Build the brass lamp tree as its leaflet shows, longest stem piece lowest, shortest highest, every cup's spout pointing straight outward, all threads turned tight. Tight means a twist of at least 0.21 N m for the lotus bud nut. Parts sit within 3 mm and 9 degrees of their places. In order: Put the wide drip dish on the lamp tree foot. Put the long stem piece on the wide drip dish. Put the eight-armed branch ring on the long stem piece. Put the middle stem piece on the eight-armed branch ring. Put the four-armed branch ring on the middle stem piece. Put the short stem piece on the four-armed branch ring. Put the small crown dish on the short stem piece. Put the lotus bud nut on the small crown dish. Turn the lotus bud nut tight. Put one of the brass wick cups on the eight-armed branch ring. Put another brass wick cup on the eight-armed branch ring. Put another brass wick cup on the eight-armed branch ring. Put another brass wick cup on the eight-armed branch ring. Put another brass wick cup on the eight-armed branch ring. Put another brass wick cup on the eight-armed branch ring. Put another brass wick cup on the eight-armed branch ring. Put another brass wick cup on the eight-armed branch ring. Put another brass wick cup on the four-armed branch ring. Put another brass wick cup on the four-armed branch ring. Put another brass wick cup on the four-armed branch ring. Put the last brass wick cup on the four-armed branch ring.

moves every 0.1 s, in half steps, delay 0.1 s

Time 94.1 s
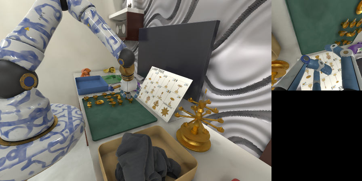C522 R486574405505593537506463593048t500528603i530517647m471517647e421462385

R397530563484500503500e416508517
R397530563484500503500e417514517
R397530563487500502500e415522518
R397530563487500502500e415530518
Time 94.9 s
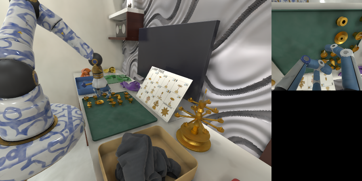C522 R439588431502599512507487599048t500528603i530517647m471517647e383475393

R405536557487500502500e440554513
R417534549489500502500e455552514
R439528535492500504500
R462520523495500502500
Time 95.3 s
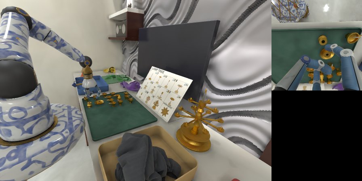C522 R419596442501600502507498600048t500528602i530517647m471517647e372486395

R483510511
hold
hold
hold
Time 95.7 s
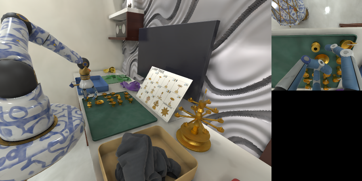C522 R416598444501600500507500600048t500528603i530517647m471517647e372488396

hold
hold
hold
hold
Rt500473532i493496500m507496500
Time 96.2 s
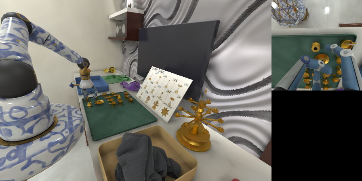C522 R416598444500600500507500600048t500528603i530517647m471517647e372488396

Rt500450542
Rt500453535
Rt500470515
Rt500488504m501500500
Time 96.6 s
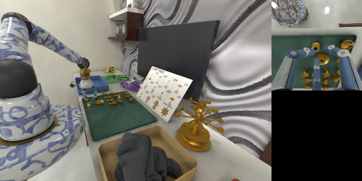C522 R416598444500600500507500600033t500479645i523513647m477513647e372488396

hold
hold
hold
R501502498
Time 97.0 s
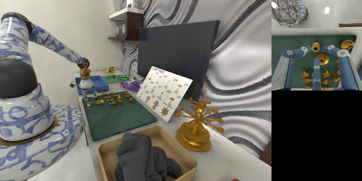C522 R416598444500600500507500600036t500474646i523513647m477513647e372488396

R501508498
R501518498
R503526497
R503526497
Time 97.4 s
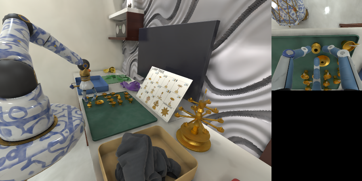C522 R416603444500600500507500600036t500474646i523513647m477513647e372489397

R501524498
R500518500e497516508
R500512500
R500506500
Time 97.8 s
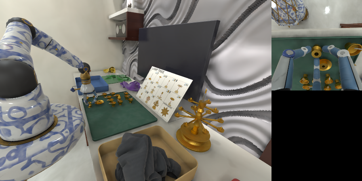C522 R416606444500600500507500600036t500474646i523513647m477513647e372492399

hold
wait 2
Rt500505500i495497500m505497500
Rt500511500i490494500m510494500
Rt500503499i495497498m505497498
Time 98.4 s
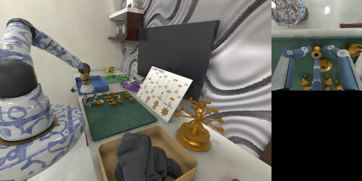C522 R416606444500600500507500600031t500477646i520512647m480512647e372492399

Rt500501500i499499499m502499499
Ri497498500m501500500
Rt500505499i494496498m507496498
Rt500511496i487493494m514492494
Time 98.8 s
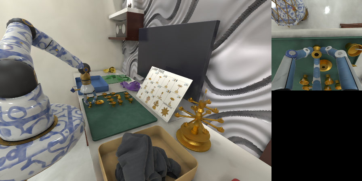C522 R416606444500600500507500600022t500480646i516509646m484510646e372492399

Rt500515493i482490489m519489489
hold
hold
hold
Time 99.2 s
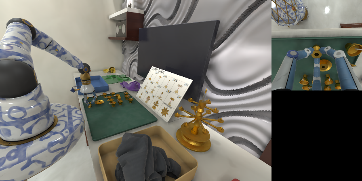C522 R417606444500600500507500600018t500483645i515508646m486509646e372492399

hold
R501502498
hold
hold
R498482499
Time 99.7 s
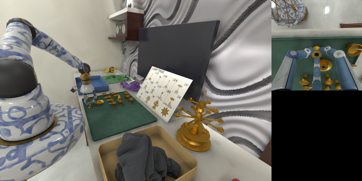C522 R417606444500600501507499600018t500483645i515508646m486509646e372492399

R501460498
R509438493
R517424487e501456473
R520422486e502458471
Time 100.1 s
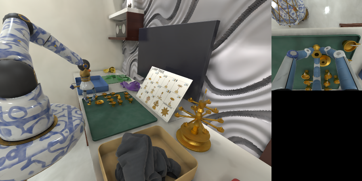C522 R418596442500600501507499600017t500483645i515508646m486509646e372484394

R519430483e505462474
R517448487e505472480
R511466493
R505482498t500512494i481491489
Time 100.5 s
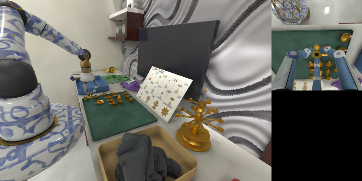C522 R422582439500600501507499600017t500483645i515508646m486509646e374477389

hold
hold
hold
hold
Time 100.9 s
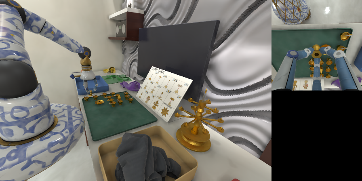C522 R422581439500600500507500600017t500483645i514508646m486509646e374477389

E502507
E507526
E511544
E512547
E508533
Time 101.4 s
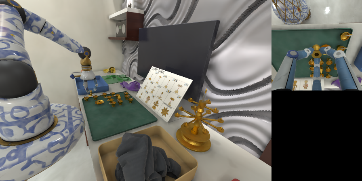C522 R422581439500600500507500600017t500483645i514508646m486509646e374477389

hold
hold
hold
hold
hold
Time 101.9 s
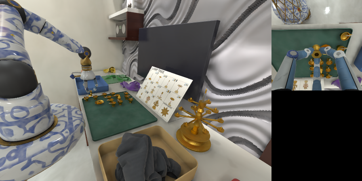C522 R422581439500600500507500600017t500483645i514508646m486509646e374477389

hold
B500501500
B503509500
B507520500
B511530500
B514538500
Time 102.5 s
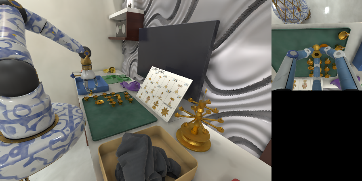C522 R421581446500600500507500600017t500483645i514508646m486509646e372477398

B515543499
R500500500i481492489m518490489 B514543499
B513539500
B511532500
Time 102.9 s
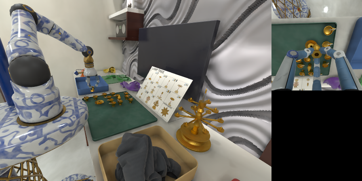C522 R418582465501600500507500600017t500483645i514508646m486509646e369477417

B508521500
B504509500
B505502500
B513501500
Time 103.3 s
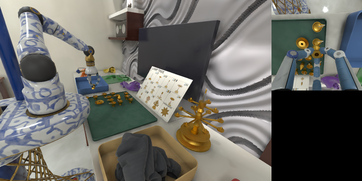C522 R417581472501600500507500600017t500483645i514508646m486509646e369477423

B522501499
B530500499
B536500500
B540501500
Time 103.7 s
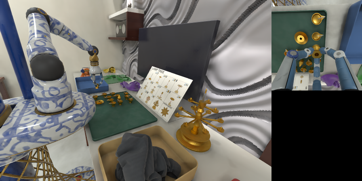C522 R427581478501600500507500600017t500483645i514508646m486509646e380477429

B542501499
B542501499
B540501499
B535500499
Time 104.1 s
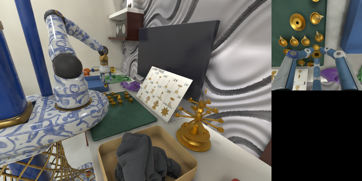C522 R443581487500600500507500600017t500483645i514508646m486509646e396477438

B529500500
B521501500
B512501500
hold
